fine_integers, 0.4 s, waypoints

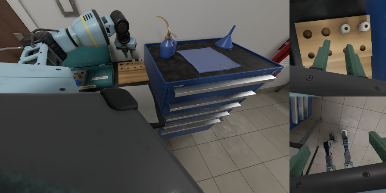R 499 -118 346, 1 0 -100, 0 -100 0, 110. L 454 624 93, 28 28 -92, 72 -70 1, 29. Base. Head 54 49. Camera 177 64 394, 38 54 -75, 81 -58 0
49926,-11753,34570,-31390,-9,-197,11000,45383,62371,9339,-27066,-11464,-5548,2872,0,0,0,9504,8516

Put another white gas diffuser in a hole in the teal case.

49909,-11776,34551,-31387,-8,-189,11000,49043,64241,7845,-27820,-9928,-5752,2872,11,-24,2,9503,8511
